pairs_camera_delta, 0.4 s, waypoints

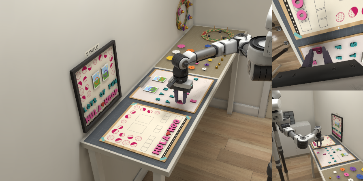R 224 51 1519, 8 83 55, -88 -20 44, 29. Base. Camera 929, -7 -84 -54

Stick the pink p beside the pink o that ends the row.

position x=-17 y=+43 z=-57 rotation rx=-0.2 ry=-0.1 rz=+0.1 grip=-6 | base forward=+0 left=+0 turn_left=+0.0
